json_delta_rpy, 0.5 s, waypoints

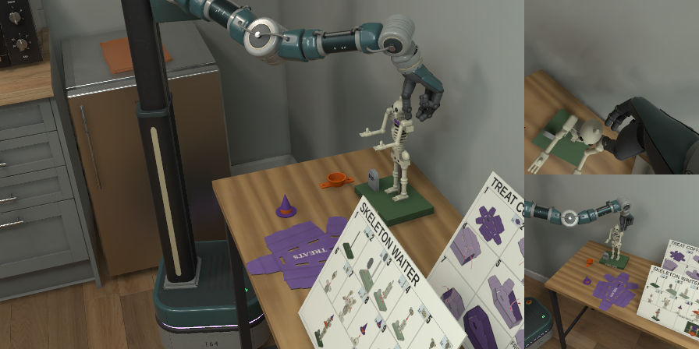R 622 -511 1080, -21 -8 -97, 91 35 -22, 17, tips 15 31 124, 24 64 126, 6 63 125, -10 40 66, -21 39 60. Base. Camera 356 -2112 1903, -6 86 -51, 100 2 -8

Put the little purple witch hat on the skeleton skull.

{"arm": {"position": {"x": -73.1, "y": -44.2, "z": 18.7}, "rotation": {"roll": 0.2, "pitch": -0.5, "yaw": 14.2}, "grip": 0.47, "thumb": {"thumb_x": 0.4, "thumb_y": -15.1, "thumb_z": 0.1}, "index": {"index_x": 0.0, "index_y": 13.4, "index_z": 0.0}, "middle": {"middle_x": 0.0, "middle_y": 13.4, "middle_z": 0.0}, "ring": {"ring_x": 0.0, "ring_y": 0.1, "ring_z": 0.0}, "little": {"little_x": -0.1, "little_y": 0.4, "little_z": -0.4}}, "base": {"forward": -0.2, "left": -0.1, "turn_left": 0.0}}
